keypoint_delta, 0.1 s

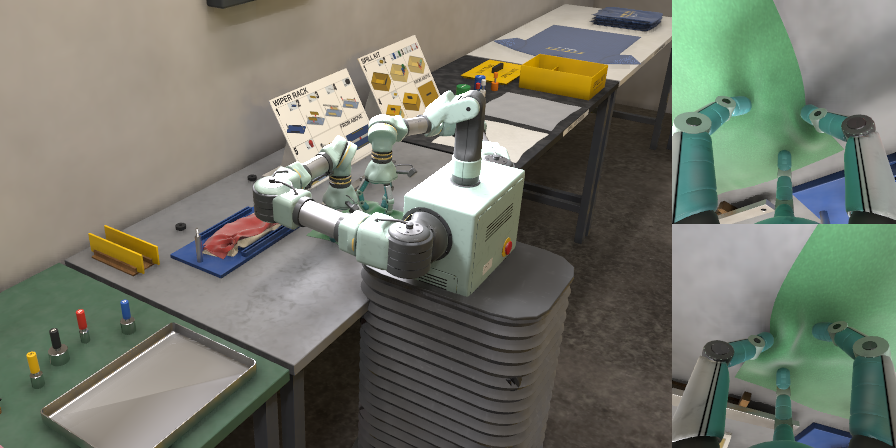R 131 987 1936, -1 100 0, -60 -1 -80, 53, tips 0 -22 147, 38 21 146, -34 19 147. L 13 987 1776, 0 100 0, -59 0 -80, 69, tips 0 29 147, 42 -23 146, -44 -24 146. Base. Camera 1822, 0 48 88, 100 0 0

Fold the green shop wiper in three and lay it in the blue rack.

R499503499493499487512500511t500507496i487494498m515492496 L502503503503500501498501494t500486499i502498500m498499500 B500500500
